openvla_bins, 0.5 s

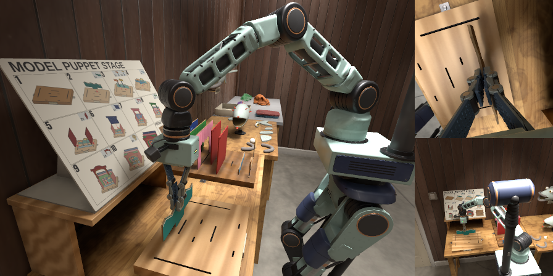R -80 169 584, -4 95 32, -96 -13 25, 3. Base. Camera 448, 3 -94 -33

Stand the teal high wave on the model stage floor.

131 134 130 128 128 128 0 128 128 128
